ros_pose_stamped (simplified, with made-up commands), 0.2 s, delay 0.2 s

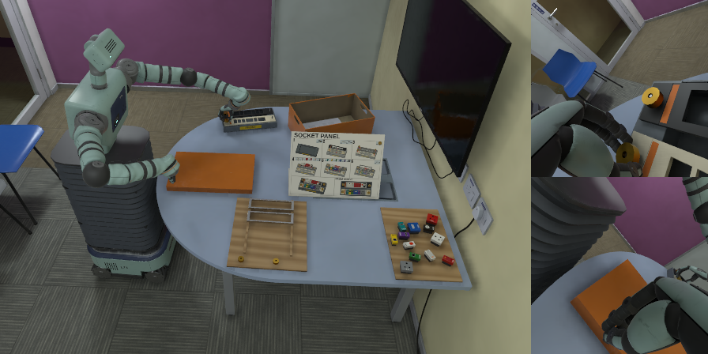R 379 -220 132, 0 0 -100, -17 99 0, 0, tips 13 35 104, 20 41 105, 5 41 105. L 530 356 62, 0 0 -100, 97 -23 0, 19, tips 13 -22 104, 20 -53 105, 5 -55 105. Base. Camera 874 -1530 1419, -5 73 -68, 100 8 2
right_pose: {position: {x: 0.3789, y: -0.2196, z: 0.1319}, orientation: {x: 0.086, y: -0.996, z: -0.002, w: 0.000}}
right_gripper: {position: 0.0000}
right_thumb: {thumb_x: 0.0126, thumb_y: 0.0349, thumb_z: 0.1039}
right_index: {index_x: 0.0197, index_y: 0.0414, index_z: 0.1051}
right_middle: {middle_x: 0.0050, middle_y: 0.0413, middle_z: 0.1047}
left_pose: {position: {x: 0.5296, y: 0.3558, z: 0.0617}, orientation: {x: -0.783, y: -0.622, z: -0.002, w: 0.000}}
left_gripper: {position: 0.0193}
left_thumb: {thumb_x: 0.0129, thumb_y: -0.0224, thumb_z: 0.1043}
left_index: {index_x: 0.0203, index_y: -0.0534, index_z: 0.1050}
left_middle: {middle_x: 0.0047, middle_y: -0.0553, middle_z: 0.1052}
base: {forward: 0.0000, left: 0.0000, turn_left: 0.000}

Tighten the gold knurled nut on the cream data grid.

right_pose: {position: {x: 0.3792, y: -0.2201, z: 0.1316}, orientation: {x: 0.086, y: -0.996, z: -0.002, w: 0.000}}
right_thumb: {thumb_x: 0.0128, thumb_y: 0.0380, thumb_z: 0.1028}
right_index: {index_x: 0.0191, index_y: 0.0393, index_z: 0.1043}
right_middle: {middle_x: 0.0056, middle_y: 0.0399, middle_z: 0.1039}
left_pose: {position: {x: 0.5292, y: 0.3550, z: 0.0619}, orientation: {x: -0.600, y: -0.800, z: -0.003, w: 0.000}}
left_gripper: {position: 0.0366}
left_thumb: {thumb_x: 0.0127, thumb_y: -0.0139, thumb_z: 0.1043}
left_index: {index_x: 0.0198, index_y: -0.0650, index_z: 0.1050}
left_middle: {middle_x: 0.0047, middle_y: -0.0640, middle_z: 0.1052}
